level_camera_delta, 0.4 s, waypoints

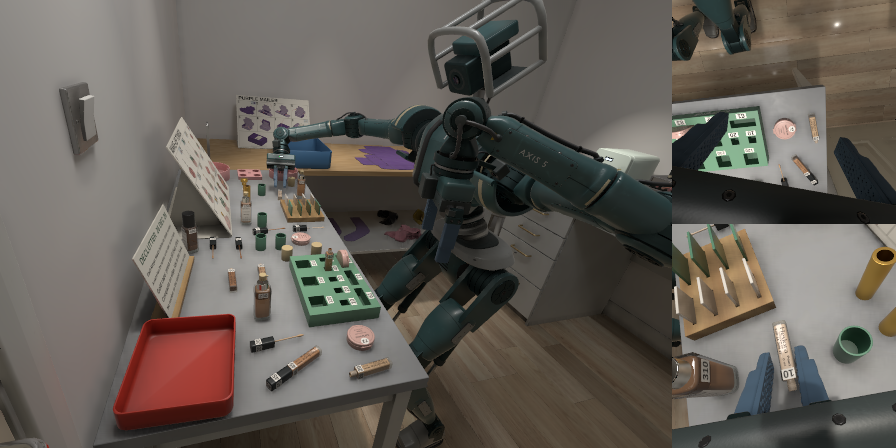R -169 460 1265, 9 74 -66, -99 1 -13, 23. L 207 268 539, 0 100 0, -5 0 -100, 110. Base. Camera 1305, 5 43 90, 99 -11 0

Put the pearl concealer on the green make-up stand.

R500526500 L500500500500500500500 B500500500
